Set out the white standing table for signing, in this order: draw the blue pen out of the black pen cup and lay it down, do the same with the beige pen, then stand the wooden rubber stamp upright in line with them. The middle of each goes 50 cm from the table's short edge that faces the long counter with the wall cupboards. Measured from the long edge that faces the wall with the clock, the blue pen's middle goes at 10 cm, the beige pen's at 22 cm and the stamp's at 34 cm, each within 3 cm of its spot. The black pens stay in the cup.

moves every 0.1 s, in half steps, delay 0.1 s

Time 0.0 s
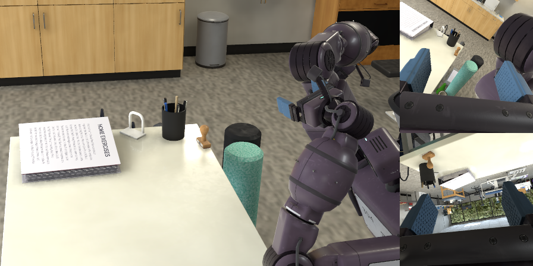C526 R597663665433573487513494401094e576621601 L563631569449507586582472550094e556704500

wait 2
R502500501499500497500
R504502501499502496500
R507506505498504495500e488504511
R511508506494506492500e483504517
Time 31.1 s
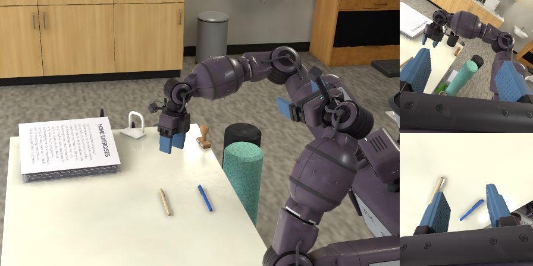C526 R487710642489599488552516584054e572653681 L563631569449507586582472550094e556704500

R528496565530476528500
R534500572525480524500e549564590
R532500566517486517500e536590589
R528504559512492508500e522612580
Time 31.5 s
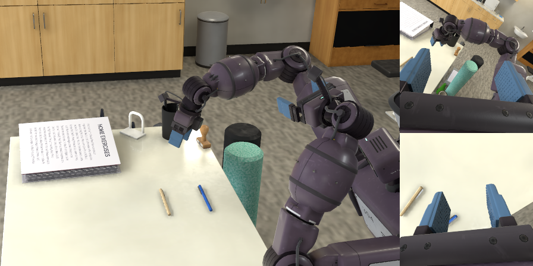C526 R493709654469595505534507594054e582659695 L563631569449507586582472550094e556704500

R527504556510494508500e513636570
R533506563509496505500e513652560
R538506573505496504500e522638546 Le499500502
R545506584504498501500e536618536
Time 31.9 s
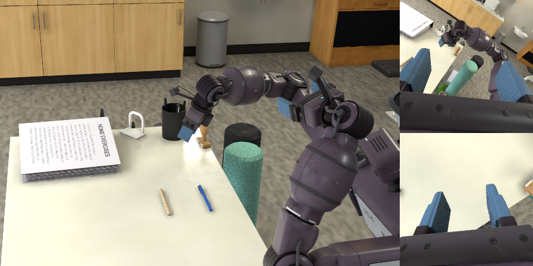C526 R499710667462592510529502596054e586687711 L563631569449507586582472550094e556704500

R552506593504500501500
R553508597
R553512597e564558523
R546508584e567518522
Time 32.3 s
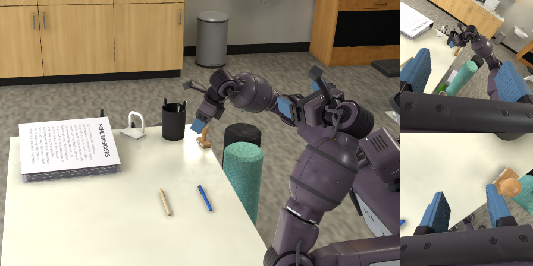C526 R508711684460591511527501596054e594711717 L563631569449507586582472550094e556704500

R536504561e550504514
R521500537e527500507
Re512500502
Le499504497
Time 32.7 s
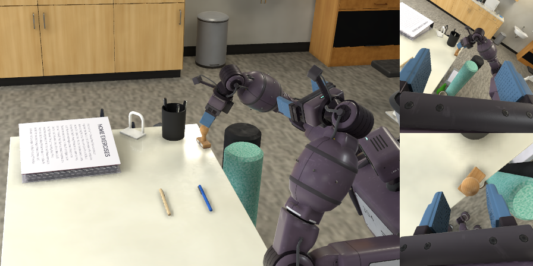C526 R515711698459591511527501596054e604713720 L564630570450506586582472550094e557704500

R494496498e498498499
Re502496501
R502498501 Le497496501
R502502501e502498501
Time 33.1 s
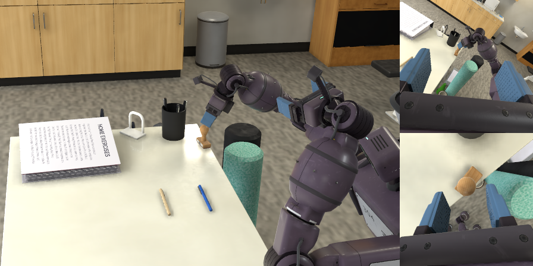C526 R515712698460591511527500596054e604714720 L563631569449507586582472550094e557704500

hold
R500496500
hold
R493508502
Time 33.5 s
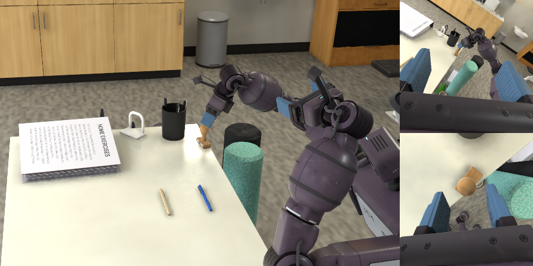C526 R516712698460591511527500596054e605714720 L563631569449506586582472550094e557704500

R482522504
R478532507
R477544511
R475548510
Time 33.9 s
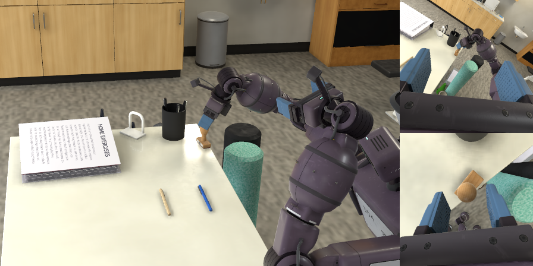C526 R513716699461591511527500596054e604714720 L563631569449507586582472550094e557704500

R478542507
R488526504
R497512503
hold
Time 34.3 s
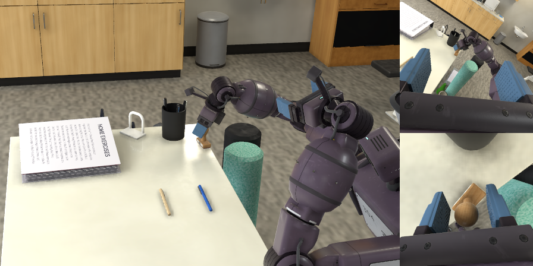C526 R509724701461591511527500596054e604715720 L563631569449507586582472550094e557704500

hold
hold
R500498500
hold
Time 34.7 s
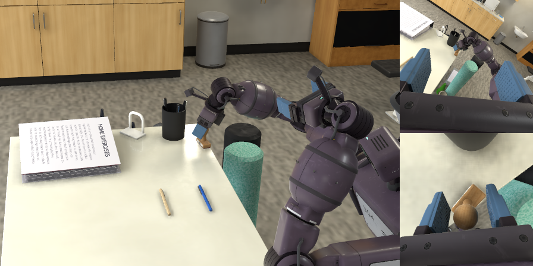C526 R508724701460591511527500596054e604716720 L563631569449507586582472550094e557704500

R498498499
hold
hold
hold
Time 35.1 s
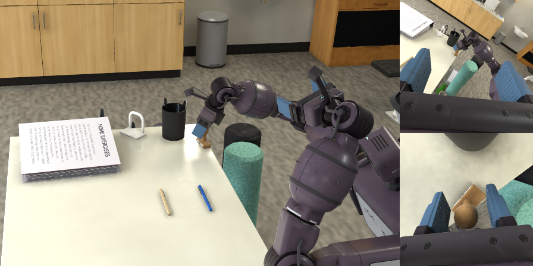C526 R508724701460591511527500596054e604715720 L563631569449507586582472550094e557704500

R501500498500500500460
R501500498500500500460
R500500500500500500460
hold
R500500500500500500460
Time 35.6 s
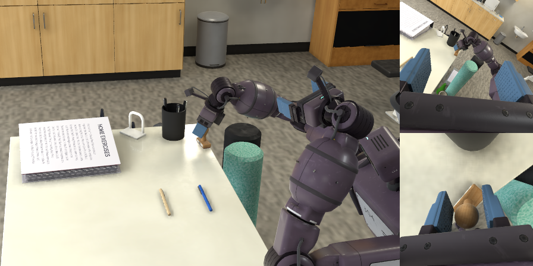C526 R508724701460591511527500596031e604715720 L563631569449507586582472550094e557704500

R500500500500500500469
hold
hold
R500494500
R500484500
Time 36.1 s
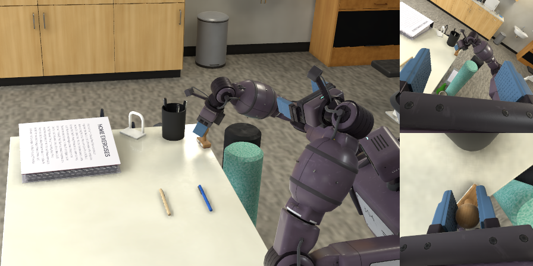C526 R508724701460591511527500596029e604715720 L563631569449507586582472550094e557704500

R500468500
R500452500
R500448500
R500458500
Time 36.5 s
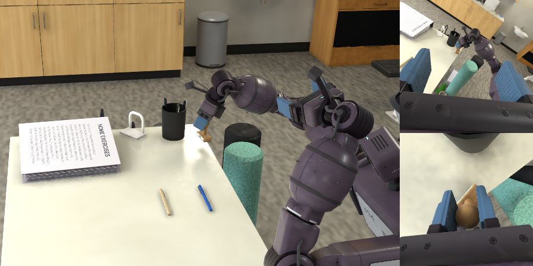C526 R508716701460591511527500596029e602713719 L563631569449507586582472550094e557704500

R500476500
hold
hold
hold
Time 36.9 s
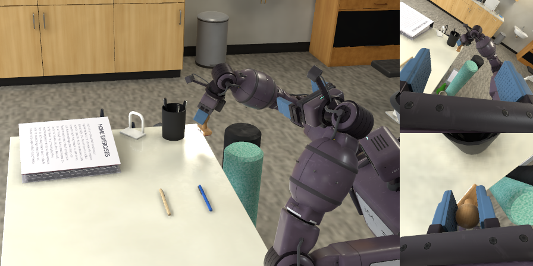C526 R508712701460591511527500596029e601710719 L563631569449507586582472550094e557704500

hold
hold
R500502500
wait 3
Re496508499
Re489522496
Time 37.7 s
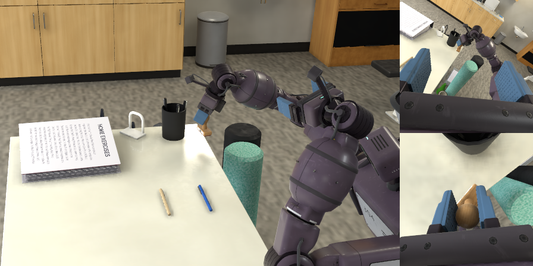C526 R508712701460591511527500596029e601710719 L563631569449507586582472550094e557704500

Re485528495
R498500499e483528494
Re482530491
Re481534489
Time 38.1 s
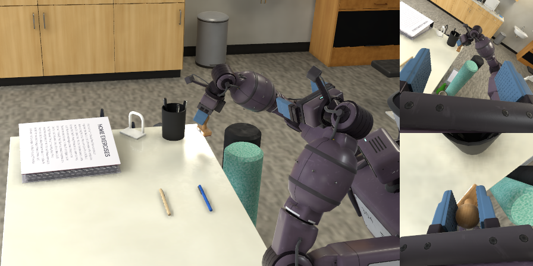C526 R508712701460591511527500596029e597717718 L563631569449507586582472550094e556704500

R501500498e481530489
R496504492e477530488
R485504478e472516488
R471500456
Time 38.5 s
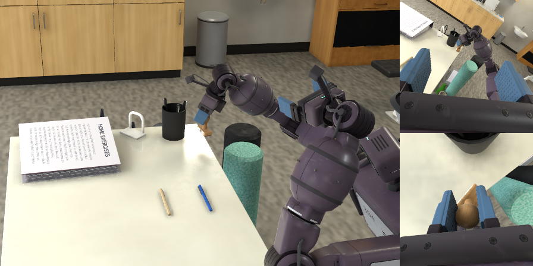C526 R508713700460591511527500596029e594722716 L563631569449507586582472550094e557704500

R460496433
R447496415500498500500
R440500406
R442500412e449438478
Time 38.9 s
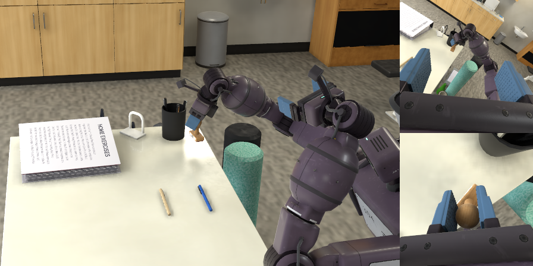C526 R500712688461591512527499596029e586715714 L563631569449507586582472550094e556704500

R453498424499498502500
R458498432
R461500437e456478474
R461500437
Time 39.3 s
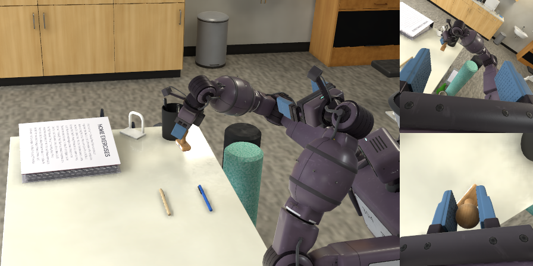C526 R489712670461591512527499596029e574703707 L563631569449507586582472550094e556704500

R461500435
R459502430498498499500
R453500417500498500500
R449498405
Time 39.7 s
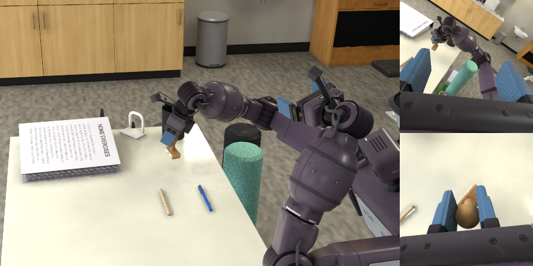C526 R481713657461592511526500596029e559708697 L563631569449507586582472550094e556704500

R447498398499498502500
R449500399499498502500
R451500400
R451500398
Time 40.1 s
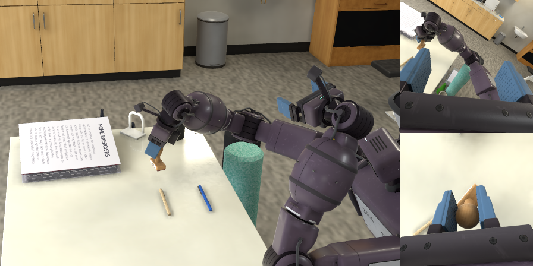C526 R471712639461591510526500597029e547711684 L563631569449507586582472550094e556704500

R454500397500498500500e448482418
R455502399e457468423
R456504402
R460514409499498502500
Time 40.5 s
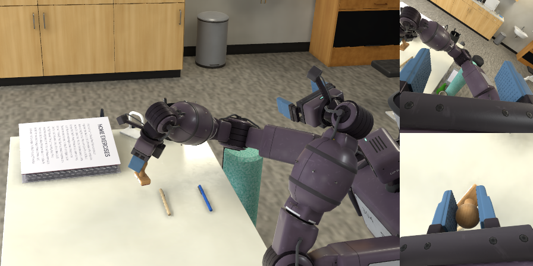C526 R461713617461591510525500597029e536708666 L563631569449507586582472550094e556704500

R466532422
R471544443
R483542464
R491532482
